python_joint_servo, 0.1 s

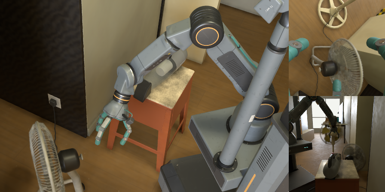R joints -69 36 106 47 40 -60, 145 555 695, -35 41 -84, 39 88 27, 109, tips 0 -61 147, 55 32 147, -55 32 147. Torso joints 274. Camera -624 774 1768, 63 -28 -72, -32 -94 9
arm.servo_j([-1.203, 0.635, 1.853, 0.827, 0.699, -1.045])
arm.gripper.move(0.109)
arm.move_thumb(0.000, -0.061, 0.147)
arm.move_index(0.055, 0.032, 0.147)
arm.move_middle(-0.055, 0.032, 0.147)
torso.move(0.274)

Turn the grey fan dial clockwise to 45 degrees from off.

arm.servo_j([-1.104, 0.749, 1.921, 1.254, 0.771, -1.453])
arm.gripper.move(0.101)
arm.move_thumb(0.000, -0.056, 0.147)
arm.move_index(0.051, 0.029, 0.147)
arm.move_middle(-0.051, 0.029, 0.147)
